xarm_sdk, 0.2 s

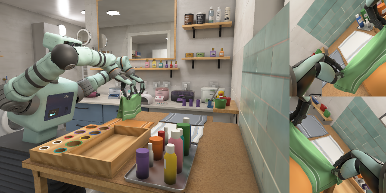R 479 91 169, -1 -1 -100, 100 4 -1, 0, tips 15 34 103, 18 48 106, 4 45 104. L 470 266 169, 0 -1 -100, -100 -5 0, 1, tips 14 -34 103, 18 -48 106, 2 -46 105. Base. Camera 886 -804 307, -33 93 -14, 94 33 0
right.set_servo_cartesian([478.7, 90.5, 169.3, -179.7, 0.5, 92.5])
right.set_gripper_position(3)
right.move_thumb(14.6, 34.0, 103.4)
right.move_index(18.2, 48.4, 105.7)
right.move_middle(3.6, 45.4, 104.4)
left.set_servo_cartesian([470.3, 266.4, 169.4, 180.0, -0.3, -87.1])
left.set_gripper_position(9)
left.move_thumb(14.2, -33.7, 103.3)
left.move_index(18.5, -48.4, 105.6)
left.move_middle(2.2, -45.9, 104.6)
base.move(0.0, 0.0, 0.0)

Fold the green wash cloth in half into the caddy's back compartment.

right.set_servo_cartesian([479.3, 86.8, 169.3, -179.6, 0.3, 92.5])
right.set_gripper_position(6)
right.move_thumb(17.3, 64.0, 86.2)
right.move_index(16.0, 24.5, 93.5)
right.move_middle(4.1, 35.7, 99.2)
left.set_servo_cartesian([470.8, 262.8, 170.3, 180.0, -0.3, -87.1])
left.set_gripper_position(0)
left.move_thumb(17.1, -63.0, 86.8)
left.move_index(15.7, -24.7, 93.5)
left.move_middle(3.7, -36.4, 99.7)
